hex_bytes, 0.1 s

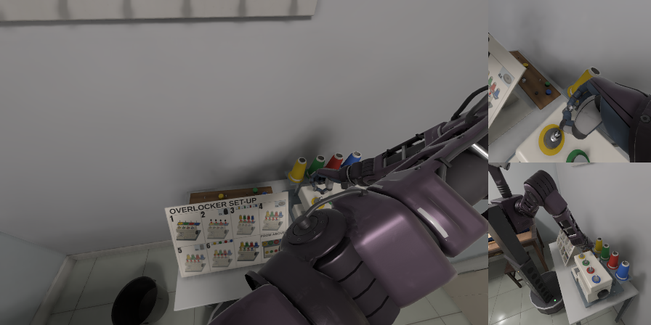R 260 500 348, -25 96 -12, -42 0 91, 3, tips 14 26 90, 16 47 92, 5 37 56, -8 35 50, -18 34 45. Base. Head -45 46. Camera 751, 0 72 69, 100 0 0

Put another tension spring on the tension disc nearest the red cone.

71B78A77A7D57FB86CFE9800800800800800800800800800800800800800800800800800800800800
